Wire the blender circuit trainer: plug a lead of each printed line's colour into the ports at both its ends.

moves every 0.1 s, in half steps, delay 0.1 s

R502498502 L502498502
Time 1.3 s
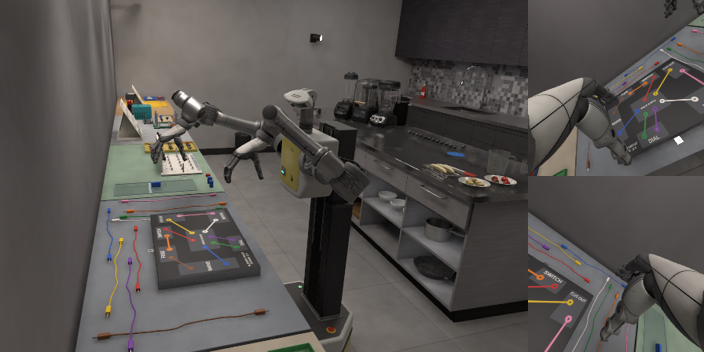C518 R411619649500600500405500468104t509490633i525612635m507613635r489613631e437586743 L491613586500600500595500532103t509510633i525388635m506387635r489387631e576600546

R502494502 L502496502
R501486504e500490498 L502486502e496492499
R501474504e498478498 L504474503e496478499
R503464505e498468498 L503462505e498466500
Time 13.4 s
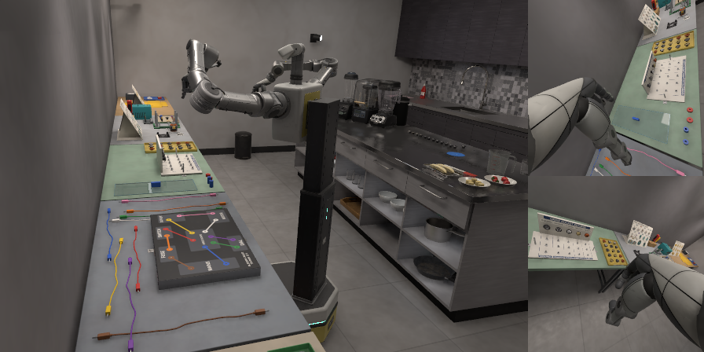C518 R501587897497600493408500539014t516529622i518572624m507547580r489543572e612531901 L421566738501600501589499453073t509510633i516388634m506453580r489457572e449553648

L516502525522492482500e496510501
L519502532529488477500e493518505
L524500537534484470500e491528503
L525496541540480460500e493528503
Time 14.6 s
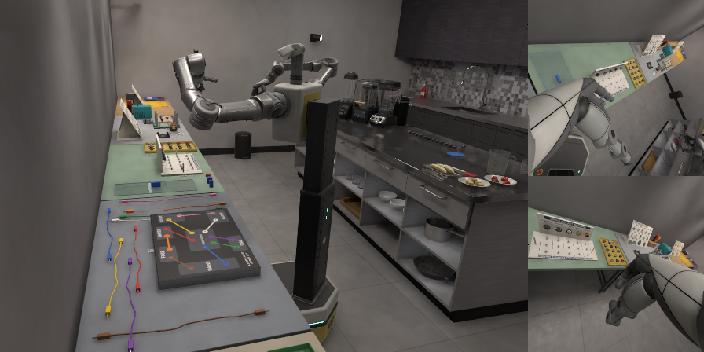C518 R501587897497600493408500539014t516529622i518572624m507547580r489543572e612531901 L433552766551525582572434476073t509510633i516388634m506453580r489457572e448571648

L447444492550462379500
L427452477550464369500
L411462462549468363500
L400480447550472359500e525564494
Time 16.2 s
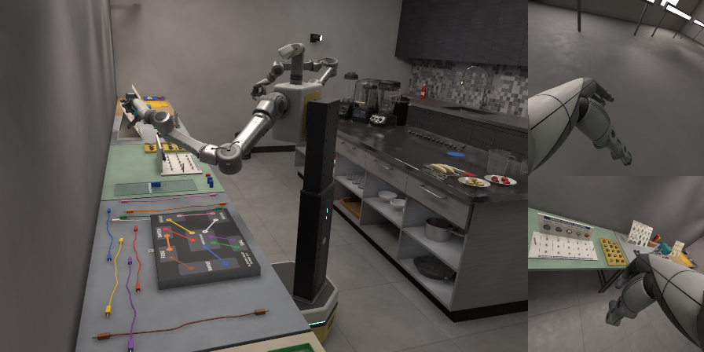C518 R501587897497600493408500539014t516529622i518572624m507547580r489543572e612531901 L349590696422551537550586486073t509510633i516388634m506453580r489457572e477615642

L495630383558444435500e526524503
L511626392553444443500e526524503
L522618400546444449500e522520504
L530604414538448456500e518516503
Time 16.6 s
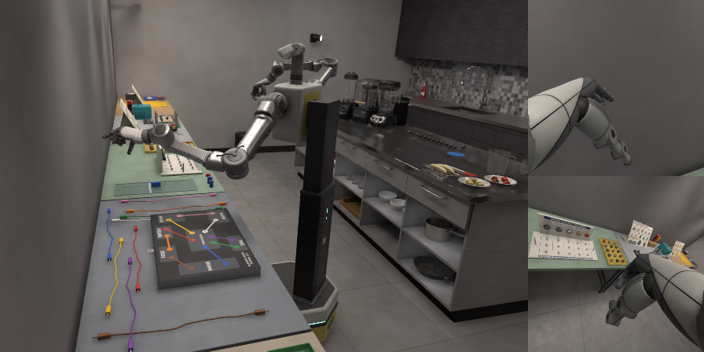C518 R501587897497600493408500539014t516529622i518572624m507547580r489543572e612531901 L348615674435567535576554537073t509510633i516388634m506453580r489457572e482619642

L536592425533452461500e516512501
L538582436528456467500e514510501
L538568446523462474500e512508500
L534554457518470479500e510506502
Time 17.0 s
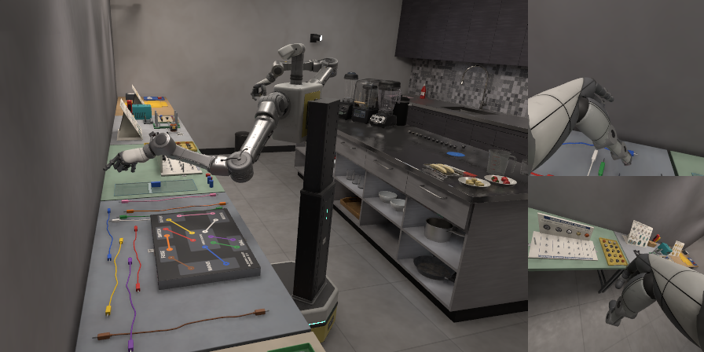C518 R501587897497600493408500539014t516529622i518572624m507547580r489543572e612531901 L355636657443575534566517573073t509510633i516388634m506453580r489457572e486622642

L528538468511476484500e506504501
L520526479506484489500e502502500
L512514488503490492500
hold
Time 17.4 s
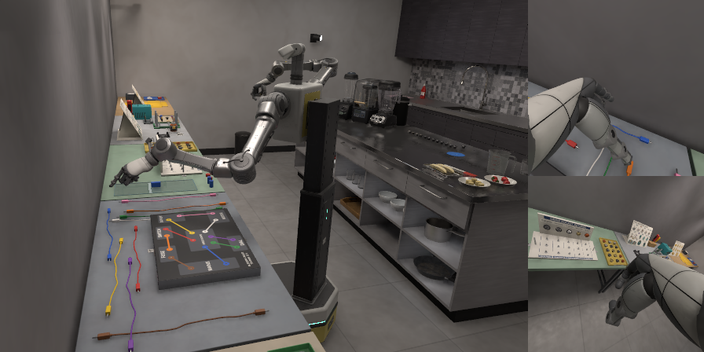C518 R501587897497600493408500539014t516529622i518572624m507547580r489543572e612531901 L361646650447578532553502585073t509510633i516388634m506453580r489457572e489623642

L502498500
hold
hold
hold
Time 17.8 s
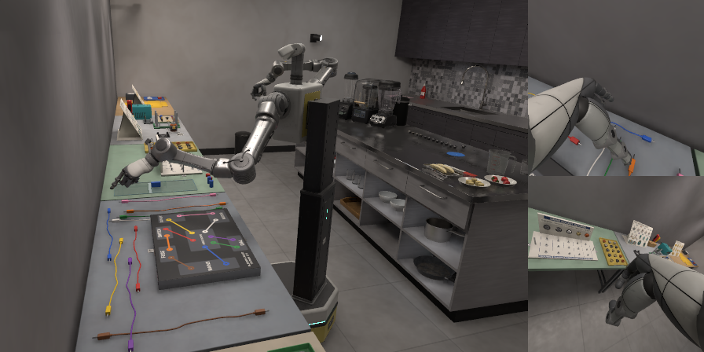C518 R501587897497600493408500539014t516529622i518572624m507547580r489543572e612531901 L362647649447579531552500586073t509510633i516388634m506453580r489457572e488623642

hold
L504496501
L504494501
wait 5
L493512507t501495501i500507501
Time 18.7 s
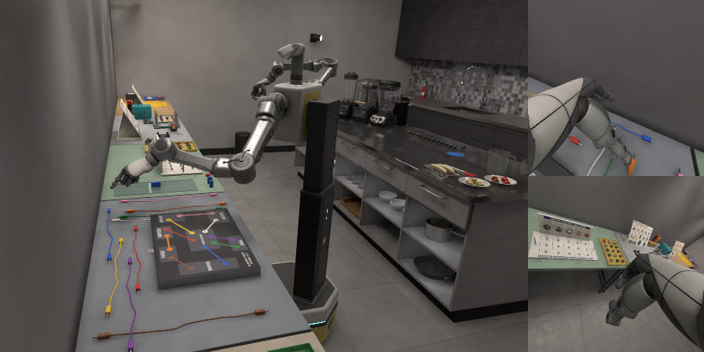C518 R501587897497600493408500539014t516529622i518572624m507547580r489543572e612531901 L362647650447579531552500586073t509510633i516388634m506453580r489457572e488623642

L479526515502498500500t501492501i500510501
L463546524502496500500t502489501i500512501
L454560530500494500500t502489500i500511500
L449576535500492500500t502491500i500511497e450540562
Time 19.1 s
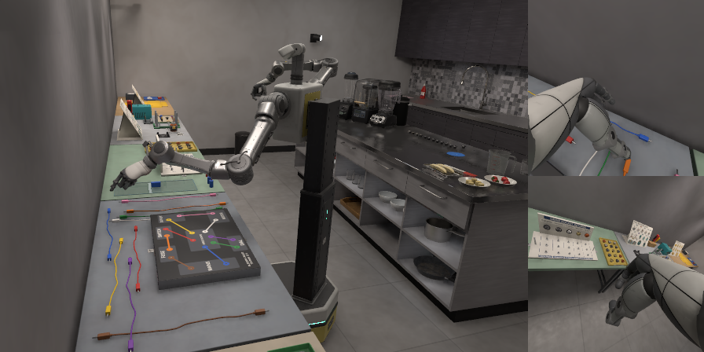C518 R501587897497600493408500539014t516529622i518572624m507547580r489543572e612531901 L357652652447579532551499586060t510502634i516398635m506453580r489457572e484627646

L449584534500490502500t502491496i500511493e451540568
L456586529500490502500t502491493i500510490
L467580523t503490490i500510491
L481558515500496502500t503490491i500504495
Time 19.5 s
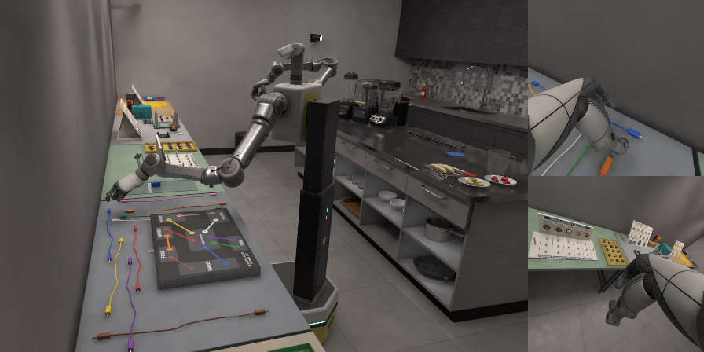C518 R501587897497600493408500539014t516529622i518572624m507547580r489543572e612531901 L346669659445579528545499589040t512489631i517413629m506453580r489457572e474635660

L491538506t501496495i500504498
L498522502t501498497
L500514502t500500499
L500506500t500498500
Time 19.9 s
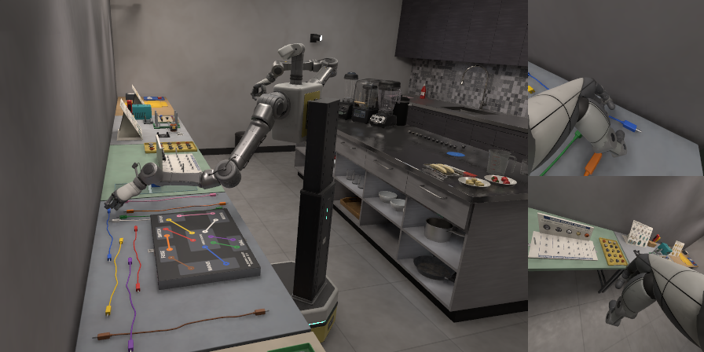C518 R501587897497600493408500539014t516529622i518572624m507547580r489543572e612531901 L343679661444578527544500590029t514482622i517419624m506453580r489457572e471638667

hold
Lt500497501i501504499m500500499r500500499
Lt500500499i500500499m500499500
Lt500500499i500501500
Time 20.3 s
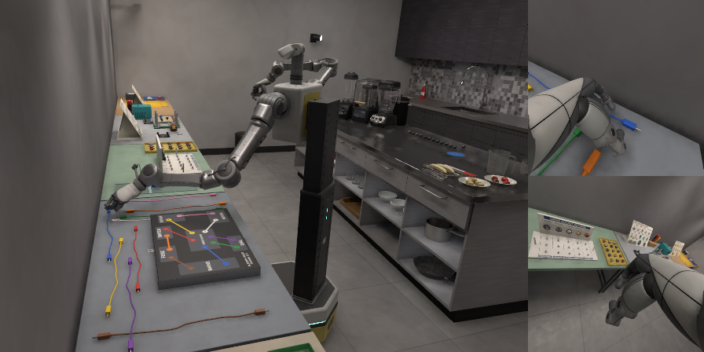C518 R501587897497600493408500539014t516529622i518572624m507547580r489543572e612531901 L343680661444578527544500590025t515479623i517422623m506453580r489457571e471639668

Lt500500499i499498501m500500501
Lt500499500
L502498498i500499500
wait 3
L491498503500508500500
L483500505500516500500
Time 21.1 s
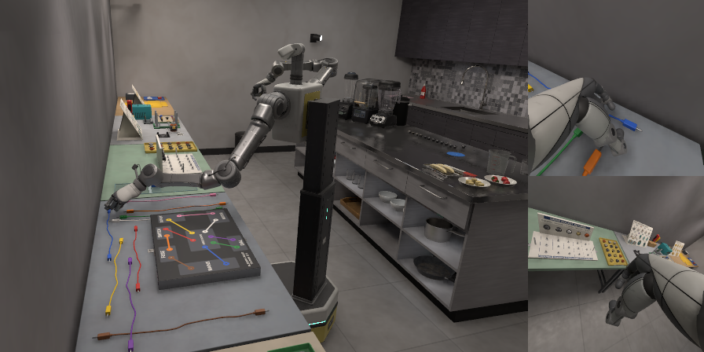C518 R501587897497600493408500539014t516529622i518572624m507547580r489543572e612531901 L343680661444578528544500590026t515479622i517420623m506453580r489457571e471639667

L478504508500516500500
L480510511500510500500
L484510509
L491514506
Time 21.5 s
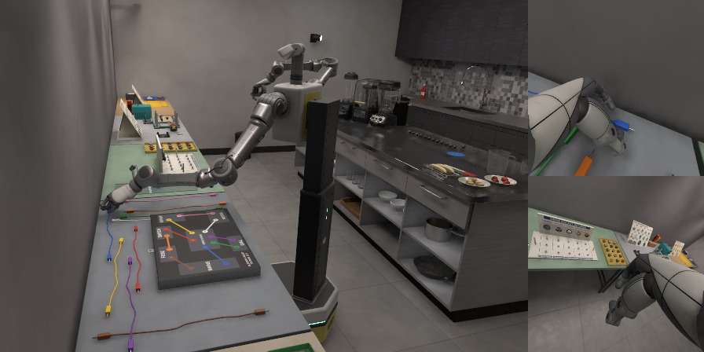C518 R501587897497600493408500539014t516529622i518572624m507547580r489543572e612531901 L337683663447579533552500585026t515479622i517420623m506453580r489457571e466636668

L497514506
L500512502
L502506500
hold
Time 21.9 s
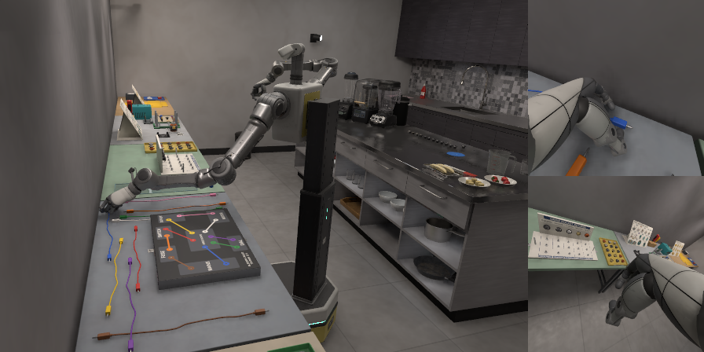C518 R501587897497600493408500539014t516529622i518572624m507547580r489543572e612531901 L337685664447578533552500585026t515479622i517420623m506453580r489457571e465637670

hold
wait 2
L502502500
hold
L500502500
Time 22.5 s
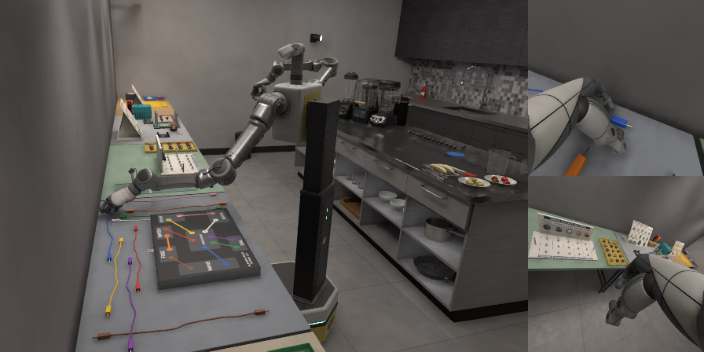C518 R501587897497600493408500539014t516529622i518572624m507547580r489543572e612531901 L337686664447579532552500585026t515479622i517420623m506453580r489457571e465637671

L500502498
L502502498
L502502500
L502502500
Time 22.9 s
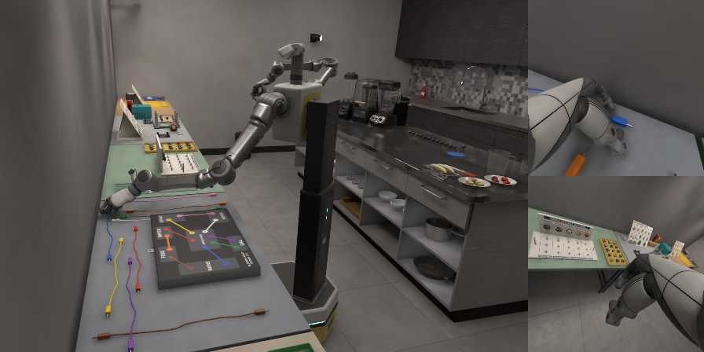C518 R501587897497600493408500539014t516529622i518572624m507547580r489543572e612531901 L337687664447579532552500585026t515479622i517420623m506453580r489457571e465637671

L502502500
L502502500
L502504500
hold
